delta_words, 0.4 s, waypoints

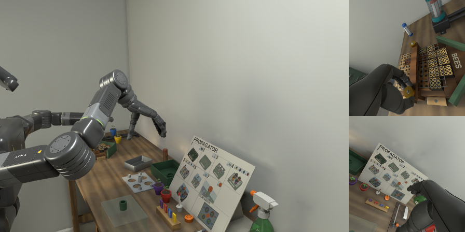R -106 331 1022, 0 100 0, 93 0 37, 96, tips 15 -12 123, 21 106 124, 4 106 125, -13 107 122, -28 104 102. L -501 629 1705, 0 100 0, 83 0 -56, 21, tips 15 -29 124, 24 -64 126, 6 -64 126, -10 -40 64, -21 -39 58. Base. Camera 713, 0 25 97, 100 1 0

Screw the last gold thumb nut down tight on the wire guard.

R left 1 up 1t500500500 L left 2 down 1 away 1 cw 53 close 16t501484495i498509497m499509497r500500496l501499496 B500500500
